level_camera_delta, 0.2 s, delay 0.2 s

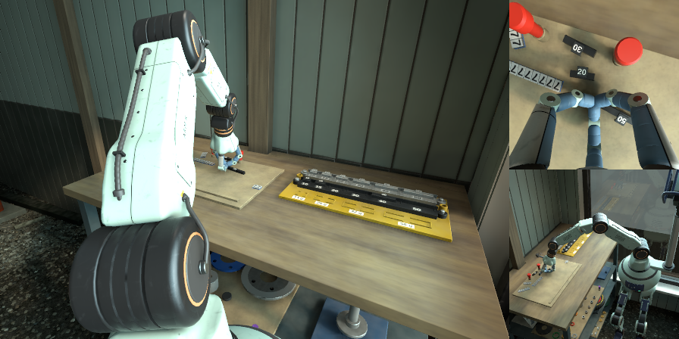R -99 396 942, -1 94 35, 74 24 -63, 0, tips 0 -7 134, 7 4 134, -7 4 134. Base. Camera 414, 0 40 92, 100 0 0

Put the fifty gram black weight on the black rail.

R514485486500500500500t500504497i495497497m505497496
